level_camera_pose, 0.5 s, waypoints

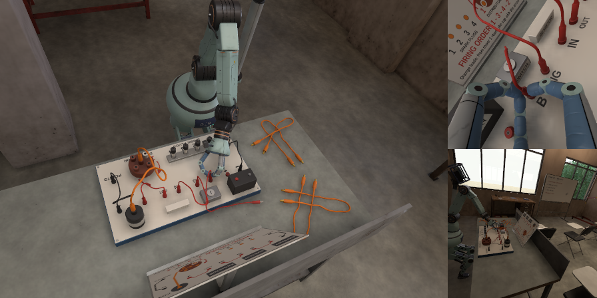R 54 982 621, -17 59 -79, -38 70 60, 7, tips 0 -9 131, 13 9 132, -8 1 128. Base. Camera 1047, 8 79 61, 99 -10 0
R513745405483559421462570560007t500500500i500500500m500500500 B500500500

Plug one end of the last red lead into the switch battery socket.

R514748405483559421462570560000t500511491i481489483m513498493
